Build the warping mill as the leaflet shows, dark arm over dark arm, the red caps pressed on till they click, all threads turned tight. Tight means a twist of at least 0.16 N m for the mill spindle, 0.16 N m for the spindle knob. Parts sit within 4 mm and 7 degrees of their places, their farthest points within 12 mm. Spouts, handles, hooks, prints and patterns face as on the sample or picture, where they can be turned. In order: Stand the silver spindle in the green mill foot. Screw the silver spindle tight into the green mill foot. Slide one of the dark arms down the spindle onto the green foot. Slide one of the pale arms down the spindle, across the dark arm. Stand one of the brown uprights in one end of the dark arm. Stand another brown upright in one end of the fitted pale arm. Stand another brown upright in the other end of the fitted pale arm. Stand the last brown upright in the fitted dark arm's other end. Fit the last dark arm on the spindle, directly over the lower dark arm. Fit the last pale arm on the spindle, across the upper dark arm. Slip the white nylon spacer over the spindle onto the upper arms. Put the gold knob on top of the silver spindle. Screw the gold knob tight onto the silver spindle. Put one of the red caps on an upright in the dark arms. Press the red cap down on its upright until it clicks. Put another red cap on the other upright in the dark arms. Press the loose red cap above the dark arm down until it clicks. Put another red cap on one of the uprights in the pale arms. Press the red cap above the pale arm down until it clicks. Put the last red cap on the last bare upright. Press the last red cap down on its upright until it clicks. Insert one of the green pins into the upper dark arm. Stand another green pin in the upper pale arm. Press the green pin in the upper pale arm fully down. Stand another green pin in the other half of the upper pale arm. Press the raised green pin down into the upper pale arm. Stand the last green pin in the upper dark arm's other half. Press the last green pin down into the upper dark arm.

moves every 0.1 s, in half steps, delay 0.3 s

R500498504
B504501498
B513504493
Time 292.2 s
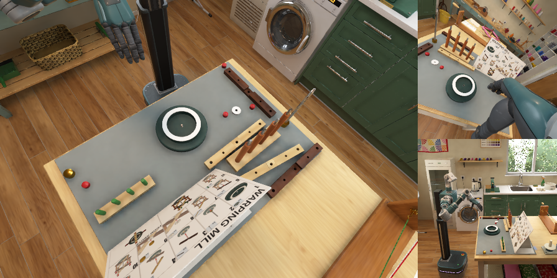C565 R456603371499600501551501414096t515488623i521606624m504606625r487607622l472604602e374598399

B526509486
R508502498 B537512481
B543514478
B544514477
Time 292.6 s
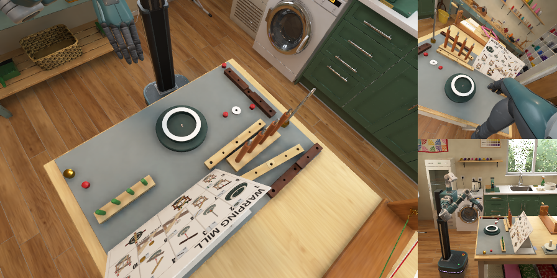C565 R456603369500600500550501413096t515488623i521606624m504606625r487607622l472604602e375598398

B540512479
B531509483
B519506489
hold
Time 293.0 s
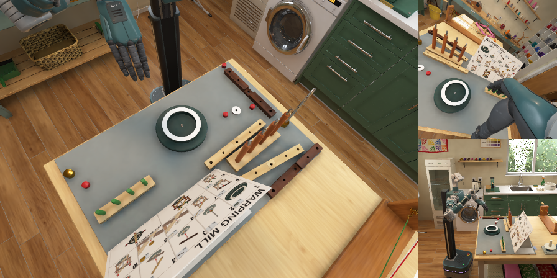C565 R463604355499600501544501410096t515488623i521606624m504606625r487607622l472604602e382598391

hold
hold
hold
hold
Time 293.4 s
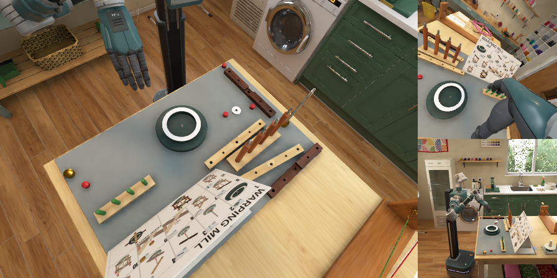C565 R464603350499600501541501409096t515488623i521606624m504606625r487607622l472604602e385597387

hold
hold
hold
hold
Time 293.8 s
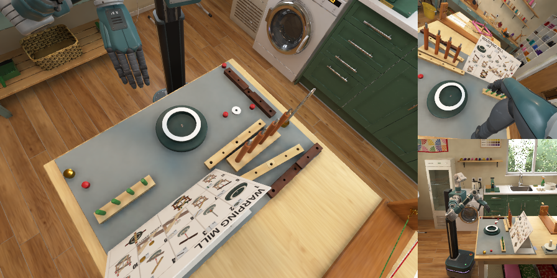C565 R464603351499600501541501409096t515488623i521606624m504606625r487607622l472604602e385598387

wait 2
Rr500498500
Ri501500500m501500500r500475500l501490505
Ri502500500m502500500r501445484l504460505
Ri502500500r502441459l507438483
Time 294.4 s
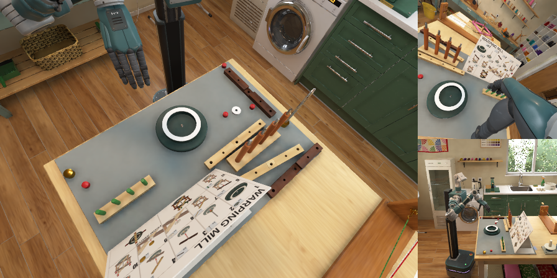C565 R464603351499600501541501409096t515488623i521606624m504606625r487607622l472604602e385598387

Rr502462446l506448457
Rr501487462l503476456
Rr501499484l500498473
Rl500500493
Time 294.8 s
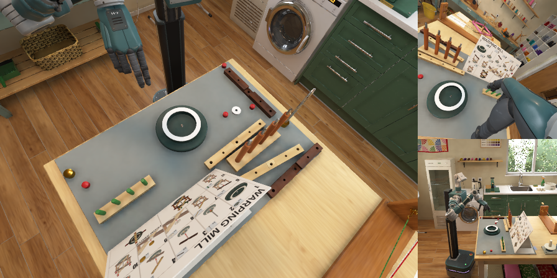C565 R464603351499600501541501409096t515488623i523605624m506606625r489545593l477550598e385598387

Rr500500499l501500498
R504498504r500500499l501500498
R510500506504500496500l501500498
R516500509508502492500l500500499
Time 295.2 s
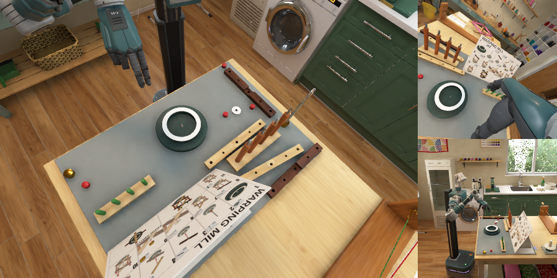C565 R464603351499600501541501409096t515488623i523606624m506606625r490540567l478538562e385598387

R525500513510504488500
R533500517513504483500l500501500e502500498
R541500520517504479500e502498498
R545498524523506477500e504498496
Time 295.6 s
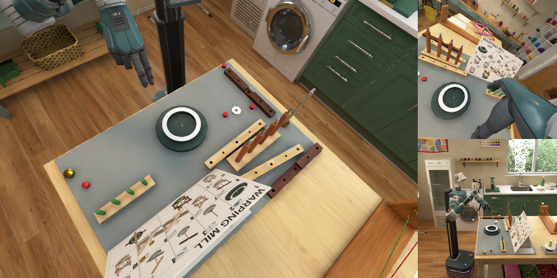C565 R467604352504600505540503409096t515488623i523606624m506606625r490540566l479538560e386598386

R551496528529508475500e506496494
R557492532533510471500e512496492
R561488536537512469500e510500492
R564482540543514468500e518502487
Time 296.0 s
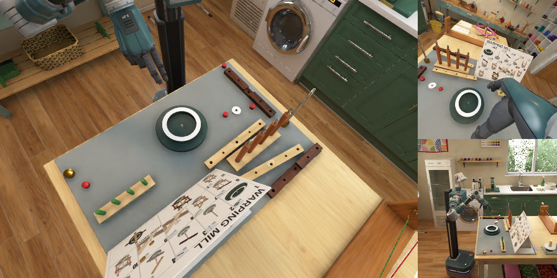C565 R476604356520596519538511408096t515488623i523606624m506606625r490540566l479539560e388598385

R566476544551518470500e519498485
R570472545557518470500e516496487
R570466547563520472500
R568458547571522473500e521496485
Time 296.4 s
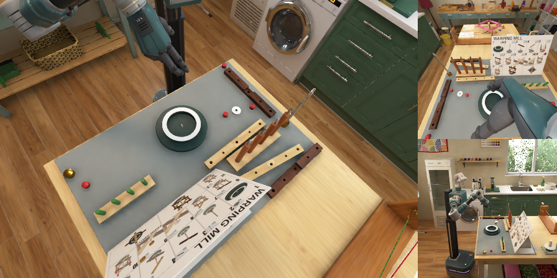C565 R490600365543579543533530410096t515488623i523606624m506606625r490540566l479539560e391597382

R566452544577522477500
R564446540583524483500e521492485
R561444536590524489500e523488485
R559440532594524492500e523490485
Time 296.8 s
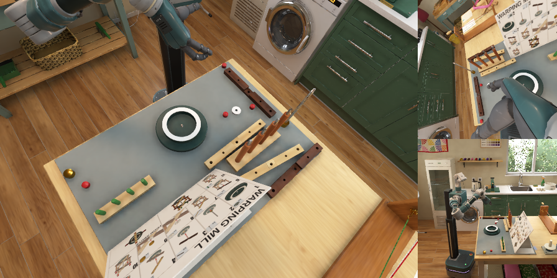C565 R506591375565541564529565430096t515488623i523606624m506606625r490540566l479539560e397596378

R557438524598524498500
R557438516602522504500
R554440510606518510500
R554444504611516516500
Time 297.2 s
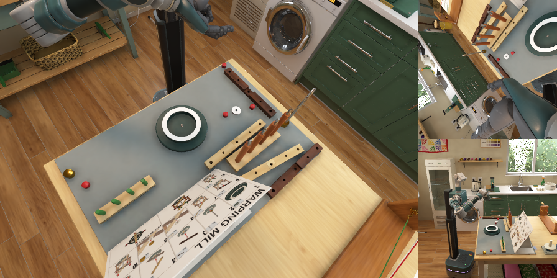C565 R520576382579490561526595481096t515488623i523606624m506606625r490540566l479539560e403594375

R554450498613514520500
R552456492613510524500
R552462488615508528500
R553466486615504532500
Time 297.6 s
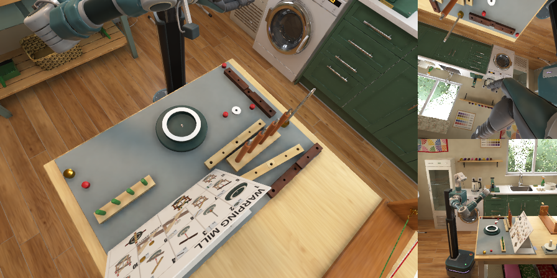C565 R532562381588461527520582554096t515488623i523606624m506606625r490540566l479539560e412594370

R553474486615502534500
R551480484615500534500
R551486482613498534500
R551490482611496532500e520442501
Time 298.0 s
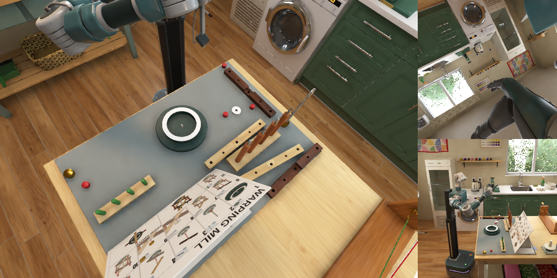C565 R544555377597475492512515598096t515488623i523606624m506606625r490540566l479539560e421593368

R549494484609496532500e518440503
R547494480607496530500e526464501
R547500482605496528500e534486497
R545504482601496526500e530484499
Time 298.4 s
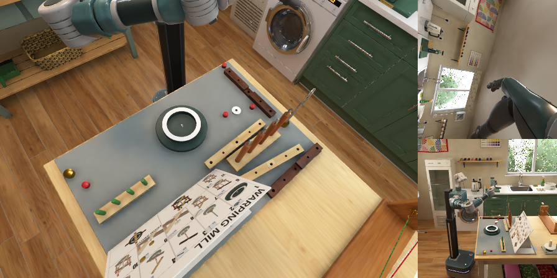C565 R556553372599511487517440578096t515488623i523606624m506606625r490540566l479539560e427585367

R543506482597498524500e532488499
R539506484593498522500e528486501
R537508483587500519500
R535510483581502517500
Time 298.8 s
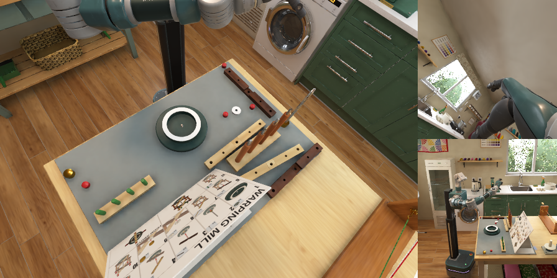C565 R565555368593535510533407515096t515488623i523606624m506606625r490540566l479539560e433579367

R533512483577504517500
R529514485571504515500
R526514487565506514500
R524514487558506512500
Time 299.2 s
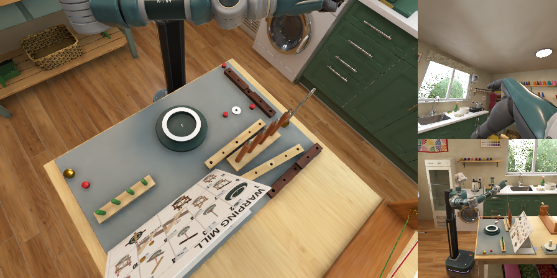C565 R573557364588534533546422457096t515488623i523606624m506606625r490540566l479539560e440575367

R522514489550506508500
R518512491544506506500e516494501
R514512491538506507500e514486503
R512508496530506507500e512488504
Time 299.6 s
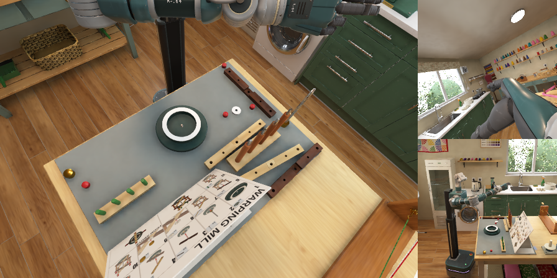C565 R578560360587524544550456425096t515488623i523606624m506606625r490540566l479539560e444572368

R510510498524504505500e508490504
R508506500516502503500e504490504
R504504500510502502500e504496502
hold
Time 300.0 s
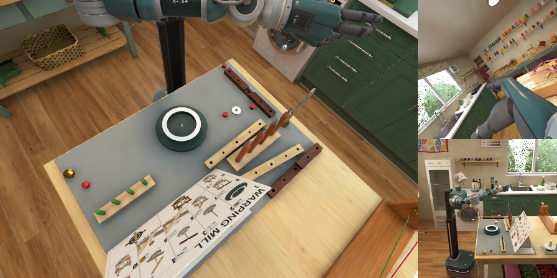C565 R581562358588515546548481415096t515488623i523606624m506606625r490540566l479539560e447571368

hold
hold
hold
R502500506
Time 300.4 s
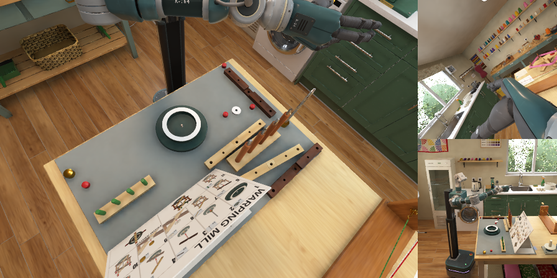C565 R582563357588513546547487413096t515488623i523606624m506606625r490540566l479539560e447570368

R502500508
R502500510
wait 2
R502490506500502502500t500501500i500497501m500499500
R504484506498504506500t500506501i500490501m500493500
R508500506494508512500t500512501i500485501m500488500
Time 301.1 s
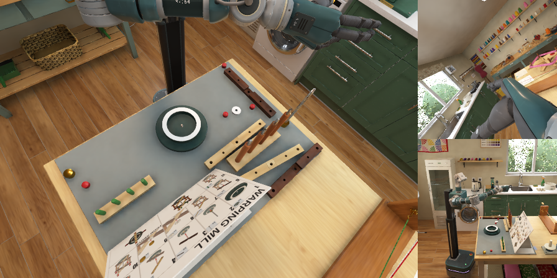C565 R582563358588513546547487413096t515488623i523606624m506606625r490540566l479539560e448571368

R512528506493514520500t500514501i501488500m500488500
R518554503491522530500t500511500i501490500m500488500
R522570503489528536500t500510500i500489500m500488500
R524578505492528540500t500511500i500488500m500488500e545476514
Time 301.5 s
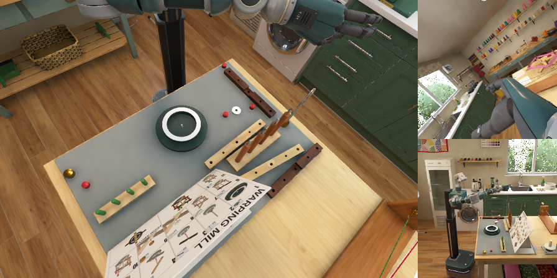C565 R583561358589518543545487412089t515494624i523595626m506600625r490540566l479539560e448567369

R526580505494528542500t500512500i500495500m500488500
R526578503494530542500t500504500i500495500m500495500
R526580503496528544500t500503500m501496500
R526580501498528544500t500499500i500499500m500499500e585484535
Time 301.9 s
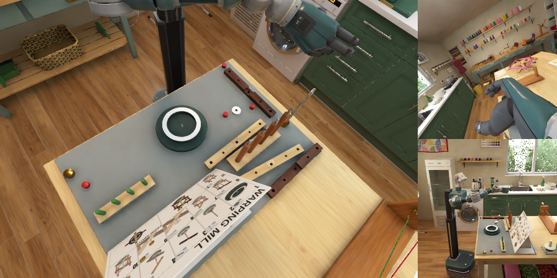C565 R587577357587543525531492405059t515508624i524581626m506584625r490540566l479539560e455565371

R528580501500528544500t501513498i499494499m500493498r500500499l500500498e594494540
R526572501502526542500t500501500i500499500m500499500r500501500l500500499e594512540
R520562501504524540500t500508499i500496499m500496499r500500499e589536535
R510542504505520534500t499497501i501503500m500503501r500500501l500500501e573542527
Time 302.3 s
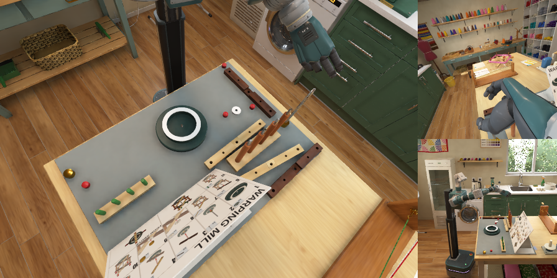C565 R592596356571570506512496401048t515514624i524577626m506577625r490540566l479539560e471561377

R504526504505516526500e555538522
R500518504503510514500e533530513
R498516502500504506500t500498500e516522503
Re506516498
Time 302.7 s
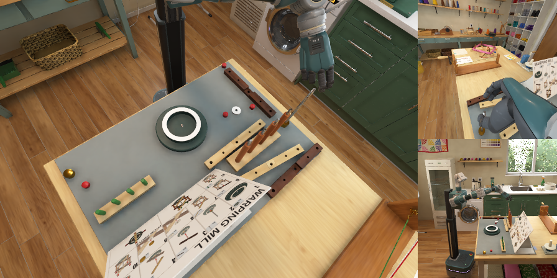C565 R596610355548587498495500400038t515521624i524573625m506574625r490540566l479539559e489566384

R498500502
hold
hold
hold
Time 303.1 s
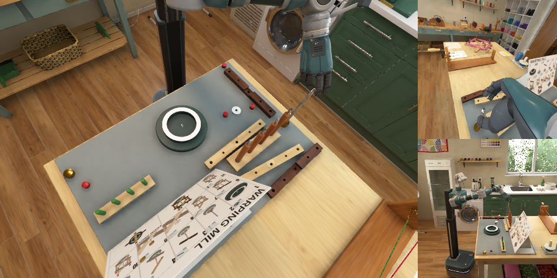C565 R595613355542591496491500400044t515518624i524576625m506577625r490540566l478539560e493570385

hold
R498498500
R498498498
hold
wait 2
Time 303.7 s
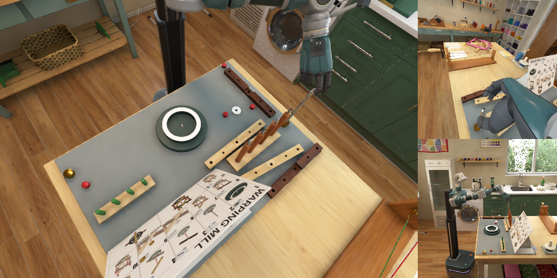C565 R595613355542591496491500400044t515517624i524576625m506577625r490540566l478539560e493570385

R498514504
R498532506500498500500e500536488
R498550506e501558482
R500560504e501558486
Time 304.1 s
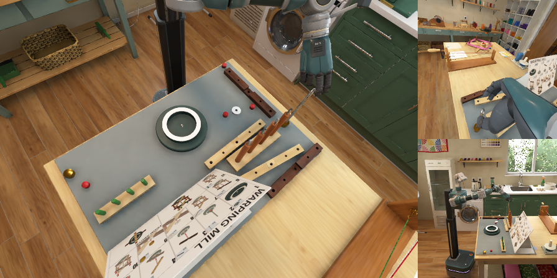C565 R595613355542591496491500400044t515517624i524576625m506577625r490540566l478539560e493570385

R500568502e502554490
R498576502e504560492
R498578502e502560494
R500578502e504562498
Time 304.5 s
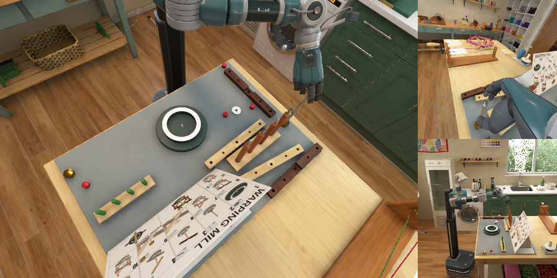C565 R595624356542591497492500400044t515517624i524576625m506577625r490540566l478539560e493580382

R500576502
R498576504e500560502
R498576502e504562506
R498578502e504568510
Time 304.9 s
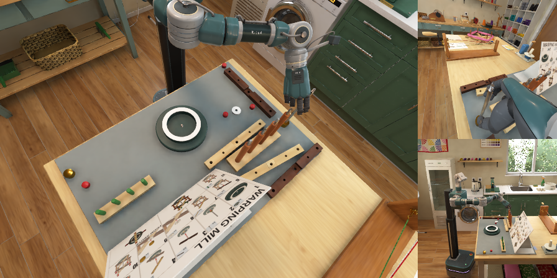C565 R595642356542591497492501400044t515517624i524576625m506577625r490540566l478539560e493592381

R500576502
R500574502
R500560502
R498544504
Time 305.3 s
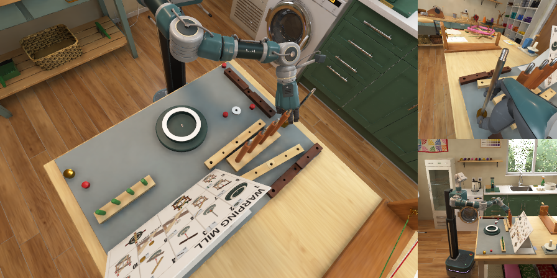C565 R595658356542591497492501400044t515517624i524576625m506577625r490540566l478539560e493605382

R498530502e502528510
R498520502e502528510
hold
R498502500
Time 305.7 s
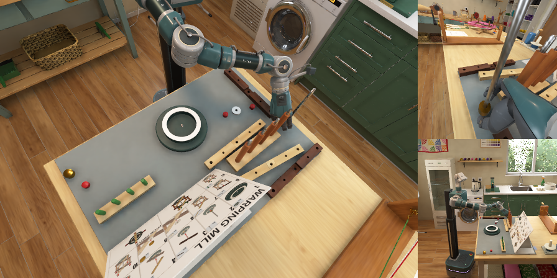C565 R595671356542591497492500400044t515517624i524576625m506577625r490540566l478539560e494614384

hold
hold
Rt500503500i500498500m500497500
Rt500505500i500495500m500495500
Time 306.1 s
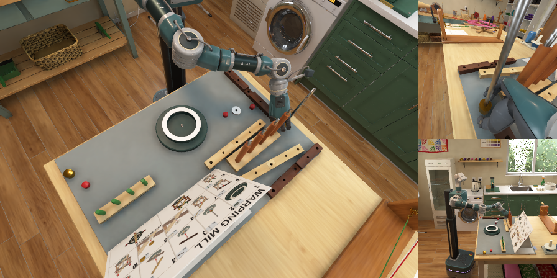C565 R595673356543590497492500400044t515517624i524576625m506577625r490540566l478539560e494617385

Rt500505500m500495500
Rt500505500i500496500m500495500
Rt500504500i500496500m500495500
Rt500504500i500496500m500495500
Rt500504500i500496500m500495500
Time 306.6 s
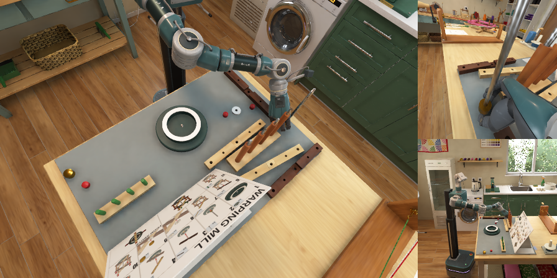C565 R595673356542590497492500400035t515522624i524572625m506572625r490540566l478539560e494617385

Rt500505500i500496500m500495500
Rt500503499i499499500m500499499
R500498504t501509498i499497499m500496498r500500498l501500498
Rt501515496i499494498m500493497r500500497
Rt501517495i499492498m500491497l501500497
